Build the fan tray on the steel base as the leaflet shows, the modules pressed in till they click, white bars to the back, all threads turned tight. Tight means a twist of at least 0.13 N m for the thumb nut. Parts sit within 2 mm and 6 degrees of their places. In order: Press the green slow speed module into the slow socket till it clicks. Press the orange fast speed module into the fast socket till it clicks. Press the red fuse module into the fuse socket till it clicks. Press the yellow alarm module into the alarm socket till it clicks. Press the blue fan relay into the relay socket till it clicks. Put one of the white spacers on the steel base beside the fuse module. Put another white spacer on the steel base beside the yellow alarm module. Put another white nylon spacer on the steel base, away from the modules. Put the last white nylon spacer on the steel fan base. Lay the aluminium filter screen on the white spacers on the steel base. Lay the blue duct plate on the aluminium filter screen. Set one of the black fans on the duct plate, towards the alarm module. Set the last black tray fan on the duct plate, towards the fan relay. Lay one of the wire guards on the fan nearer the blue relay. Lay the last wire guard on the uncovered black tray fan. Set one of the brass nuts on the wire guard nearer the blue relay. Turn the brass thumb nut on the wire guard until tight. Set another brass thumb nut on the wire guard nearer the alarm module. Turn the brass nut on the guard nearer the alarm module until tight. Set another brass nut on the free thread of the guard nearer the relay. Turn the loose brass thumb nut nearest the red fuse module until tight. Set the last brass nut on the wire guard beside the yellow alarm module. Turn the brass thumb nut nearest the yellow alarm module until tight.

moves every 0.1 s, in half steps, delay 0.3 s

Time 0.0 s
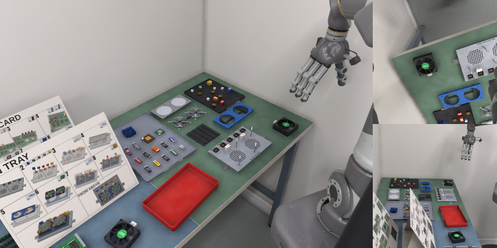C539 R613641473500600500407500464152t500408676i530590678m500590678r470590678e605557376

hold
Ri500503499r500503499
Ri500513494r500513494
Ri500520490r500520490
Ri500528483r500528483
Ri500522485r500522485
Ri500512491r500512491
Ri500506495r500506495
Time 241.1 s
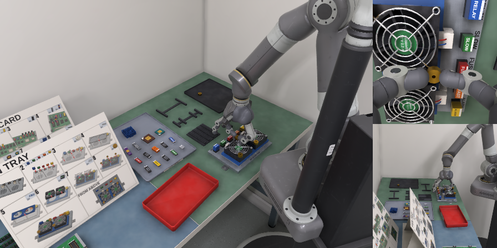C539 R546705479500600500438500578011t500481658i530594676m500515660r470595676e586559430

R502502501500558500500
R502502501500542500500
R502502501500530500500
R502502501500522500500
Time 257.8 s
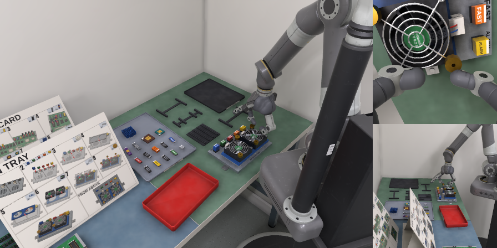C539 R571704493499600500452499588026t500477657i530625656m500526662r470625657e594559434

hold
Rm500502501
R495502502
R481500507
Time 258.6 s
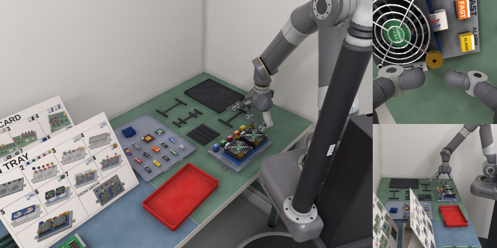C539 R568704499500600500452500588022t500476658i530625656m500521660r470625657e591560438

R457500517t500505499
R476502500t500508498
R501502470t500511497
R525500461
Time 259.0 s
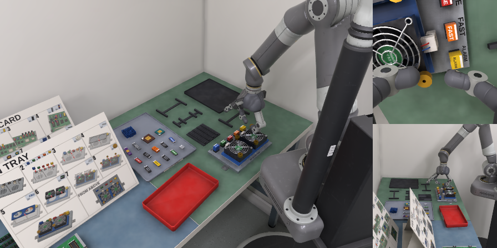C539 R561704498500600500453500588028t500470659i530625656m500521660r470625657e588561439

R538498476t500501500
R540500499t500498500
R537500511
R542502495m500497499
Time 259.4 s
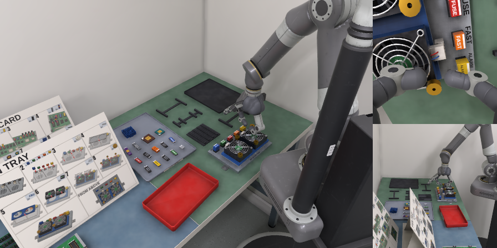C539 R561704493500600500452500588019t500479657i530625656m500522660r470625657e589560436

R541502484m500495499
R524502505m500492498
R499502535m500489497
R474502541m500495498
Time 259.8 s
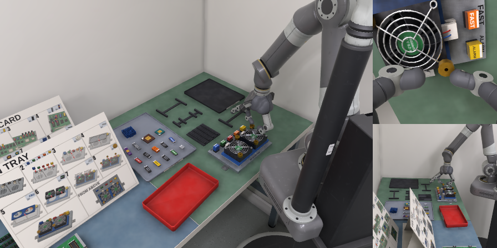C539 R568704494499600501452499588028t500477657i530625656m500528662r470625657e593559434

R463502522m500500499
R462500500m500502500
R463498489m500502501
R454500503e477506502
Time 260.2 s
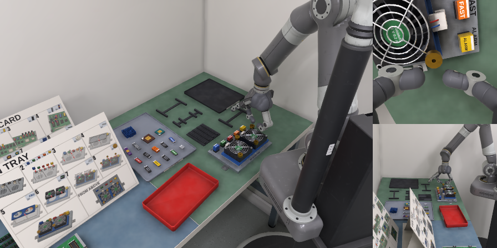C539 R568704499500600500452500588020t500476657i530625656m500519659r470625657e591560438

R455502516t500505499
R472502498t500508498
R498502471t500511497
R525500461t500507498
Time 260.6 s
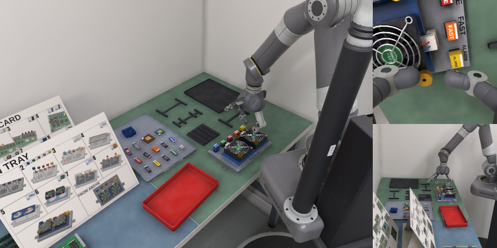C539 R560704498500600499452501588029t500469660i530625656m500521660r470625657e588561439

R538498476t500501500
R540500499t500499500
R537500511t500498500
R545500499
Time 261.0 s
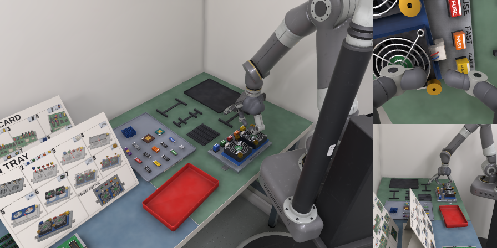C539 R561704493500600500452500588019t500478657i530625656m500521660r470625657e589560436

R543502485t500499500
R523504502m500492497
R498502532m500489496
R478502532m500495498
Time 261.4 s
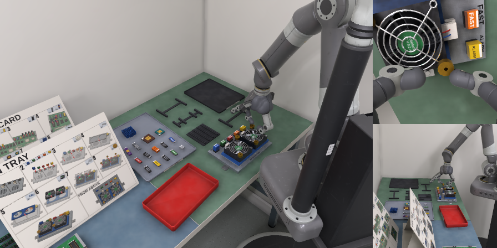C539 R569704494499600501452499588029t500477658i530625656m500529663r470625657e592559434

R470502508t500503500m500496500
R473500492m500496501
R479502488t500504500
R489504495t500504500m500496500
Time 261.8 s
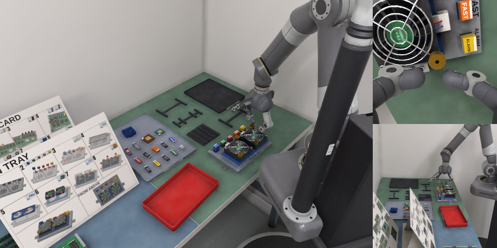C539 R569704498500600500452500588020t500476657i530625656m500519659r470625657e591560437

R496502498t500502499i500499501m500495498r500499501
Rt500510495i500494505m500482490r500495504
Rt500517489i500493506m500472480r500493506
Rt500519488i500493506m500470478r500493506
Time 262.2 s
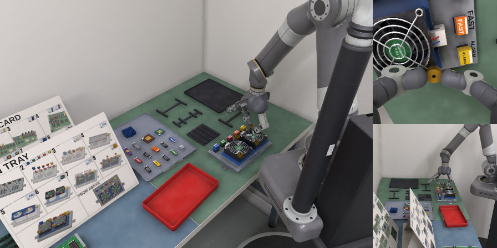C539 R565705496500600500452500588014t500479658i530625656m500517660r470625657e589560437

Rt500520488i500492506m500469478r500492506
Ri500492506r500492506
Ri500492506r500492506
Ri500492505r500492505
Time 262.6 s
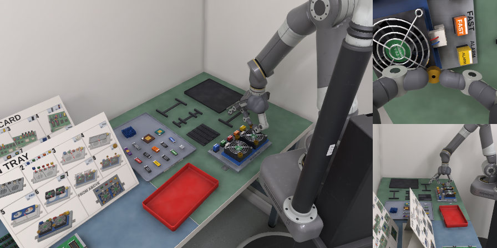C539 R565705496500600500452500588011t500481657i530618663m500515659r470618663e589561437

Ri500492505r500492505
R500500500500504500500i500492505r500493504
R500500500500528500500i500492504r500493504
R500502500500554500500
